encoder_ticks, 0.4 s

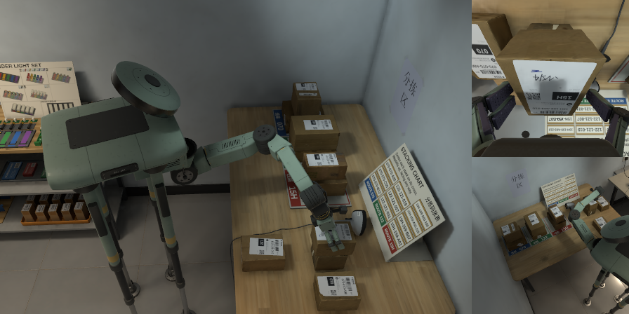R joints 8 107 88 86 99 87 -75, 666 -481 171, 43 -15 -89, 34 94 0, 119. Torso joints 585. Base. Camera -15 -1185 1438, 27 67 -69, 93 -38 -1
2140,3263,3044,3031,3178,3034,1190,119,585,0,0,2048

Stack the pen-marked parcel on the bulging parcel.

2138,3253,3054,3040,3188,3023,1181,119,585,0,0,2048
